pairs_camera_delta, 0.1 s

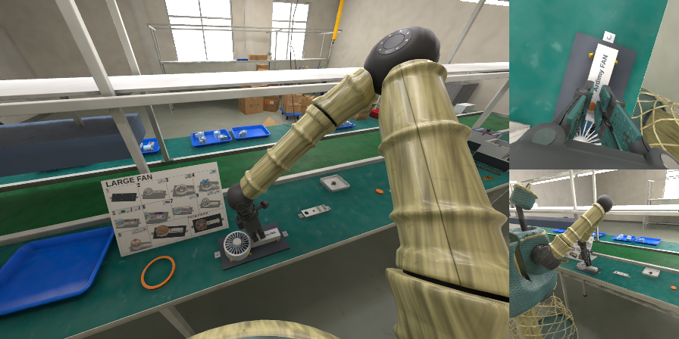R 11 256 672, 25 74 63, 31 55 -77, 13. Head -10 36. Camera 659, 0 -81 -58

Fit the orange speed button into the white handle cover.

position x=+1 y=+2 z=+2 rotation rx=+0.1 ry=+0.0 rz=-0.1 grip=-5 | head pan=+0.1 tilt=+0.0
